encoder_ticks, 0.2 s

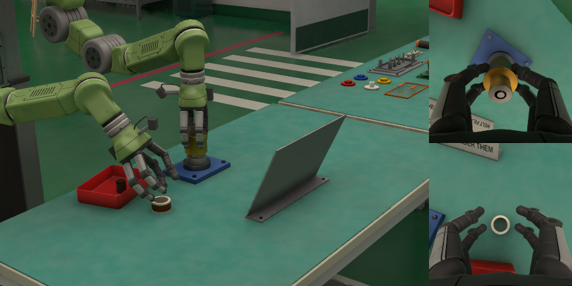R joints -20 -24 61 65 22 -77 112, 571 -24 60, 56 20 -80, 33 -94 0, 55, tips 19 -36 146, 18 35 146, -18 35 146, -18 -36 146. L joints -1 -15 69 57 124 143 66, 493 192 85, 0 0 -100, -51 86 0, 36, tips 19 25 146, 18 -26 146, -18 -27 145, -18 27 146. Torso joints 731. Base. Camera 1563 -1090 700, -58 74 -35, 79 61 -3
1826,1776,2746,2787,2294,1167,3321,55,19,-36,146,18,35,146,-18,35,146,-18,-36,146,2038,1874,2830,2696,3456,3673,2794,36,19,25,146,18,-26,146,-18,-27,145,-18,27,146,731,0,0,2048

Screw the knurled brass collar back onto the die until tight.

1826,1777,2745,2786,2294,1168,3321,55,19,-35,146,18,36,146,-18,35,147,-18,-36,146,2038,1857,2883,2642,3485,3635,2487,21,19,-7,130,18,19,121,-18,19,121,-18,-18,121,732,0,0,2048
